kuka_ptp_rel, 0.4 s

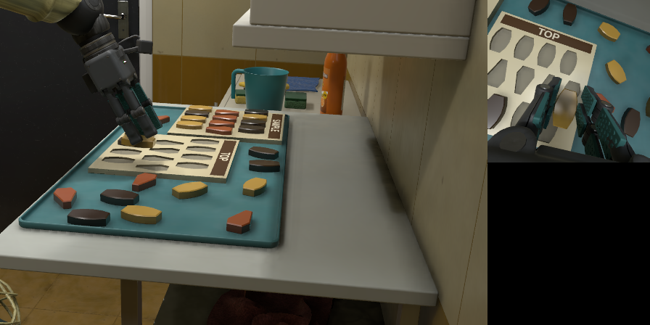R joints 140 43 51 123 92 57 65, 697 -140 86, 48 8 -87, 17 -99 0, 34. Torso joints 471. Camera 1108 -1146 390, -20 93 -32, 97 23 5

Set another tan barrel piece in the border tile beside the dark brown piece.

PTP_REL {A1 0.21, A2 -5.12, A3 1.45, A4 4.08, A5 -1.22, A6 -0.11, A7 9.87}
GRIP(24.7)
